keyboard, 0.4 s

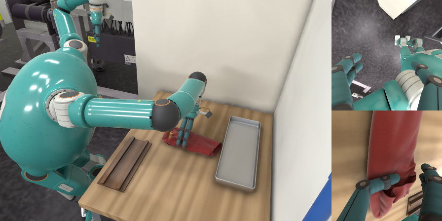R 91 695 740, -15 91 -38, -32 -41 -85, 47, tips 0 16 127, 12 80 144, -12 80 144. L -344 482 1231, -9 99 -3, 25 -1 -97, 106, tips 0 62 145, 12 -61 146, -12 -61 146. Base. Camera 1583, 1 60 80, 100 -1 0

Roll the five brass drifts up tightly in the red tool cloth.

R> r6 w1
